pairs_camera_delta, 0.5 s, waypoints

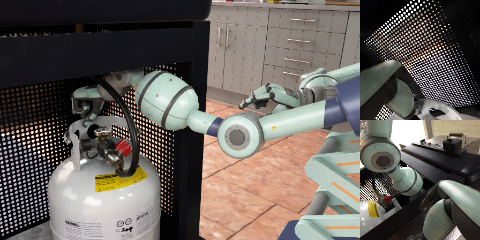R 188 -17 953, -82 46 34, -57 -58 -58, 36, tips 15 12 124, 15 81 125, 6 44 74, -10 40 66. L -269 0 998, -30 83 48, 87 44 -23, 0, tips 3 -37 123, 18 -46 121, 6 -45 62, -11 -43 56. Camera 922, 3 -95 -32

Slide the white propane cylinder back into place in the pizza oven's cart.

R: position x=-1 y=+0 z=+0 rotation rx=+0.1 ry=+0.0 rz=-0.1 grip=+1 thumb thumb_x=+0 thumb_y=-1 thumb_z=+0 index index_x=+1 index_y=+0 index_z=+0 middle middle_x=+0 middle_y=+0 middle_z=+0 ring ring_x=+0 ring_y=+0 ring_z=-1 | L: position x=-18 y=+6 z=-12 rotation rx=-2.1 ry=-1.4 rz=+1.5 thumb thumb_x=+15 thumb_y=-37 thumb_z=-18 index index_x=+4 index_y=+21 index_z=-15 middle middle_x=+0 middle_y=+0 middle_z=+0 ring ring_x=+0 ring_y=+0 ring_z=+0
